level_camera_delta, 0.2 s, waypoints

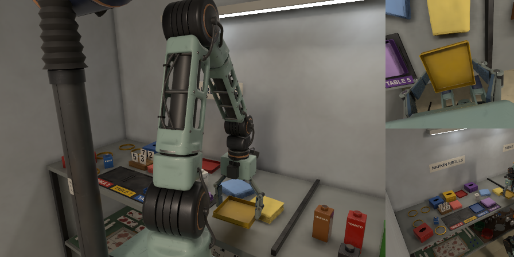R 128 485 768, 0 100 0, 84 0 -54, 119. Base. Camera 562, -1 27 96, 100 3 0

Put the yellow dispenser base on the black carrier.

R500500500500500500496 B500518500
